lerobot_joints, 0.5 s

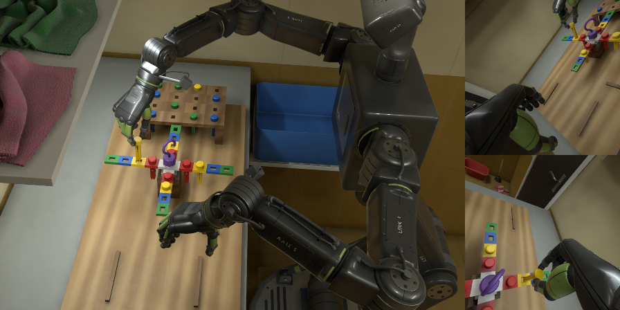R joints 98 18 -97 69 102 -51 -5, 603 4 192, 1 0 -100, 59 80 0, 9, tips 15 29 124, 15 60 126, 7 45 64, -10 42 56, -22 42 51. L joints 97 84 -82 113 93 -67 4, 437 355 231, 0 2 -100, -90 44 1, 66, tips 15 -6 124, 21 -87 125, 4 -87 125, -13 -87 121, -27 -87 110. Torso joints 431. Base. Camera 388 1103 1161, -2 -74 -67, -100 -3 6
{"right_j1.pos": 98.4, "right_j2.pos": 18.3, "right_j3.pos": -97.3, "right_j4.pos": 68.6, "right_j5.pos": 101.7, "right_j6.pos": -51.4, "right_j7.pos": -5.0, "right_grip.pos": 9, "right_thumb_x.pos": 15.2, "right_thumb_y.pos": 28.7, "right_thumb_z.pos": 124.2, "right_index_x.pos": 15.5, "right_index_y.pos": 60.0, "right_index_z.pos": 125.8, "right_middle_x.pos": 6.8, "right_middle_y.pos": 44.8, "right_middle_z.pos": 63.5, "right_ring_x.pos": -10.4, "right_ring_y.pos": 42.1, "right_ring_z.pos": 56.0, "right_little_x.pos": -22.0, "right_little_y.pos": 41.6, "right_little_z.pos": 51.2, "left_j1.pos": 96.6, "left_j2.pos": 84.4, "left_j3.pos": -81.7, "left_j4.pos": 113.5, "left_j5.pos": 93.2, "left_j6.pos": -66.8, "left_j7.pos": 4.0, "left_grip.pos": 69, "left_thumb_x.pos": 14.6, "left_thumb_y.pos": -6.5, "left_thumb_z.pos": 124.0, "left_index_x.pos": 21.4, "left_index_y.pos": -87.2, "left_index_z.pos": 125.2, "left_middle_x.pos": 3.8, "left_middle_y.pos": -87.4, "left_middle_z.pos": 124.9, "left_ring_x.pos": -12.9, "left_ring_y.pos": -86.7, "left_ring_z.pos": 121.5, "left_little_x.pos": -26.9, "left_little_y.pos": -87.0, "left_little_z.pos": 109.8, "t1.pos": 431.3, "forward.pos": 0.0, "left.pos": 0.0, "turn_left.pos": 0.0}

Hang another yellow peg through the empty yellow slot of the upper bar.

{"right_j1.pos": 97.4, "right_j2.pos": 18.2, "right_j3.pos": -97.5, "right_j4.pos": 68.6, "right_j5.pos": 101.0, "right_j6.pos": -50.7, "right_j7.pos": -5.0, "right_grip.pos": 0, "right_thumb_x.pos": 16.3, "right_thumb_y.pos": 42.3, "right_thumb_z.pos": 120.6, "right_index_x.pos": 17.3, "right_index_y.pos": 46.0, "right_index_z.pos": 121.1, "right_middle_x.pos": 6.8, "right_middle_y.pos": 44.8, "right_middle_z.pos": 63.4, "right_ring_x.pos": -10.7, "right_ring_y.pos": 42.3, "right_ring_z.pos": 55.9, "right_little_x.pos": -21.4, "right_little_y.pos": 41.1, "right_little_z.pos": 51.6, "left_j1.pos": 96.6, "left_j2.pos": 84.4, "left_j3.pos": -81.7, "left_j4.pos": 113.5, "left_j5.pos": 93.2, "left_j6.pos": -66.8, "left_j7.pos": 4.0, "left_grip.pos": 69, "left_thumb_x.pos": 15.2, "left_thumb_y.pos": -6.0, "left_thumb_z.pos": 124.6, "left_index_x.pos": 21.4, "left_index_y.pos": -87.1, "left_index_z.pos": 125.2, "left_middle_x.pos": 3.8, "left_middle_y.pos": -87.3, "left_middle_z.pos": 125.0, "left_ring_x.pos": -12.9, "left_ring_y.pos": -86.9, "left_ring_z.pos": 121.5, "left_little_x.pos": -27.2, "left_little_y.pos": -89.7, "left_little_z.pos": 108.8, "t1.pos": 431.3, "forward.pos": 0.0, "left.pos": 0.0, "turn_left.pos": 0.0}
